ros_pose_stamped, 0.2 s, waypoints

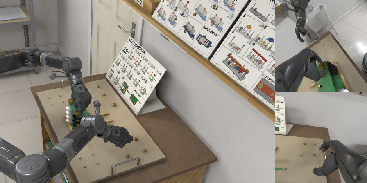R 563 -304 162, 14 40 -91, 94 -34 0, 69, tips 15 5 124, 24 89 125, 6 89 125, -10 41 66, -21 39 60. L 485 -53 154, 0 1 -100, -9 100 1, 14, tips 16 -26 124, 15 -67 126, 7 -44 65, -10 -41 58, -22 -40 53. Base. Camera 64 -1255 1157, 43 70 -56, 88 -46 9
right_pose: {position: {x: 0.5629, y: -0.3040, z: 0.1620}, orientation: {x: -0.800, y: -0.559, z: -0.176, w: 0.125}}
right_gripper: {position: 0.0690}
right_thumb: {thumb_x: 0.0151, thumb_y: 0.0047, thumb_z: 0.1245}
right_index: {index_x: 0.0238, index_y: 0.0887, index_z: 0.1254}
right_middle: {middle_x: 0.0063, middle_y: 0.0887, middle_z: 0.1250}
right_ring: {ring_x: -0.0097, ring_y: 0.0405, ring_z: 0.0658}
right_little: {little_x: -0.0215, little_y: 0.0386, little_z: 0.0599}
left_pose: {position: {x: 0.4854, y: -0.0535, z: 0.1536}, orientation: {x: 0.047, y: -0.999, z: -0.003, w: 0.001}}
left_gripper: {position: 0.0144}
left_thumb: {thumb_x: 0.0160, thumb_y: -0.0260, thumb_z: 0.1242}
left_index: {index_x: 0.0155, index_y: -0.0668, index_z: 0.1256}
left_middle: {middle_x: 0.0066, middle_y: -0.0440, middle_z: 0.0653}
left_ring: {ring_x: -0.0098, ring_y: -0.0412, ring_z: 0.0577}
left_little: {little_x: -0.0220, little_y: -0.0402, little_z: 0.0527}
base: {forward: 0.0000, left: 0.0000, turn_left: 0.000}

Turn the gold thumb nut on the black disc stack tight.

right_pose: {position: {x: 0.5629, y: -0.3036, z: 0.1620}, orientation: {x: -0.800, y: -0.559, z: -0.175, w: 0.125}}
right_gripper: {position: 0.0695}
right_thumb: {thumb_x: 0.0153, thumb_y: 0.0044, thumb_z: 0.1244}
right_middle: {middle_x: 0.0064, middle_y: 0.0885, middle_z: 0.1251}
right_ring: {ring_x: -0.0097, ring_y: 0.0405, ring_z: 0.0657}
right_little: {little_x: -0.0214, little_y: 0.0390, little_z: 0.0593}
left_pose: {position: {x: 0.4847, y: -0.0537, z: 0.1539}, orientation: {x: 0.251, y: -0.968, z: -0.001, w: -0.001}}
left_gripper: {position: 0.0172}
left_thumb: {thumb_x: 0.0160, thumb_y: -0.0242, thumb_z: 0.1243}
left_index: {index_x: 0.0155, index_y: -0.0688, index_z: 0.1256}
left_middle: {middle_x: 0.0065, middle_y: -0.0441, middle_z: 0.0647}
left_ring: {ring_x: -0.0098, ring_y: -0.0413, ring_z: 0.0578}
left_little: {little_x: -0.0213, little_y: -0.0409, little_z: 0.0521}
